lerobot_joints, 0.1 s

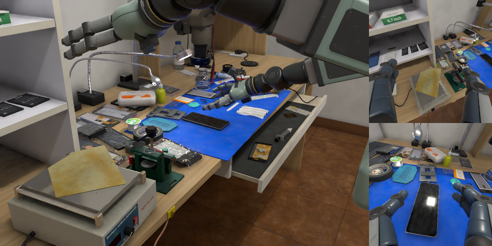R joints 1 67 7 35 -5 43, 661 -168 94, 89 4 -46, 13 -98 17, 90, tips 0 -55 145, 12 53 147, -12 53 147. L joints 43 109 33 50 -75 23, 565 407 397, 84 -23 -50, -35 -92 -16, 126, tips 0 75 145, 12 -74 147, -12 -74 147. Torso joints 611. Camera 129 860 536, 48 -77 -42, -85 -53 0
{"right_j1.pos": 1.1, "right_j2.pos": 67.3, "right_j3.pos": 7.5, "right_j4.pos": 34.8, "right_j5.pos": -5.5, "right_j6.pos": 43.0, "right_grip.pos": 72, "right_thumb_x.pos": 0.0, "right_thumb_y.pos": -54.6, "right_thumb_z.pos": 145.4, "right_index_x.pos": 11.5, "right_index_y.pos": 52.8, "right_index_z.pos": 146.9, "right_middle_x.pos": -11.5, "right_middle_y.pos": 52.8, "right_middle_z.pos": 147.0, "left_j1.pos": 43.3, "left_j2.pos": 109.1, "left_j3.pos": 32.8, "left_j4.pos": 50.3, "left_j5.pos": -74.9, "left_j6.pos": 22.6, "left_grip.pos": 100, "left_thumb_x.pos": 0.0, "left_thumb_y.pos": 75.2, "left_thumb_z.pos": 145.4, "left_index_x.pos": 11.5, "left_index_y.pos": -74.1, "left_index_z.pos": 146.5, "left_middle_x.pos": -11.5, "left_middle_y.pos": -74.1, "left_middle_z.pos": 146.5, "t1.pos": 611.0}

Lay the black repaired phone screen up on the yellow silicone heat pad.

{"right_j1.pos": -1.6, "right_j2.pos": 60.8, "right_j3.pos": 21.8, "right_j4.pos": 18.2, "right_j5.pos": 9.3, "right_j6.pos": 63.7, "right_grip.pos": 72, "right_thumb_x.pos": 0.0, "right_thumb_y.pos": -54.7, "right_thumb_z.pos": 145.4, "right_index_x.pos": 11.5, "right_index_y.pos": 53.0, "right_index_z.pos": 147.1, "right_middle_x.pos": -11.5, "right_middle_y.pos": 53.0, "right_middle_z.pos": 147.1, "left_j1.pos": 43.3, "left_j2.pos": 109.1, "left_j3.pos": 32.8, "left_j4.pos": 50.3, "left_j5.pos": -74.8, "left_j6.pos": 22.6, "left_grip.pos": 100, "left_thumb_x.pos": 0.0, "left_thumb_y.pos": 75.2, "left_thumb_z.pos": 145.4, "left_index_x.pos": 11.5, "left_index_y.pos": -74.1, "left_index_z.pos": 146.5, "left_middle_x.pos": -11.5, "left_middle_y.pos": -74.1, "left_middle_z.pos": 146.5, "t1.pos": 611.0}
